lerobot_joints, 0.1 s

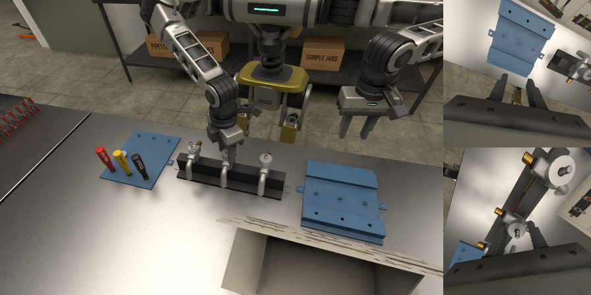R joints 104 2 -122 73 -66 66 100, 483 13 976, 0 0 -100, 61 79 0, 44. L joints 103 72 -99 117 -85 91 -119, 378 313 1057, 0 0 -100, 29 -96 0, 40. Torso joints 480. Base. Camera 896 223 1498, -60 -33 -73, -40 91 -8
{"right_j1.pos": 104.0, "right_j2.pos": 1.6, "right_j3.pos": -121.5, "right_j4.pos": 72.9, "right_j5.pos": -65.5, "right_j6.pos": 66.0, "right_j7.pos": 99.9, "right_grip.pos": 40, "left_j1.pos": 103.5, "left_j2.pos": 72.2, "left_j3.pos": -99.1, "left_j4.pos": 116.8, "left_j5.pos": -84.8, "left_j6.pos": 91.4, "left_j7.pos": -118.7, "left_grip.pos": 36, "t1.pos": 479.5, "forward.pos": 0.0, "left.pos": 0.0, "turn_left.pos": 0.0}

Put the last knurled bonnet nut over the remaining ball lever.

{"right_j1.pos": 103.2, "right_j2.pos": 2.2, "right_j3.pos": -120.0, "right_j4.pos": 73.0, "right_j5.pos": -67.1, "right_j6.pos": 67.0, "right_j7.pos": 72.4, "right_grip.pos": 40, "left_j1.pos": 103.6, "left_j2.pos": 72.2, "left_j3.pos": -99.0, "left_j4.pos": 116.8, "left_j5.pos": -84.7, "left_j6.pos": 91.6, "left_j7.pos": -118.6, "left_grip.pos": 36, "t1.pos": 478.5, "forward.pos": 0.0, "left.pos": 0.0, "turn_left.pos": 0.0}
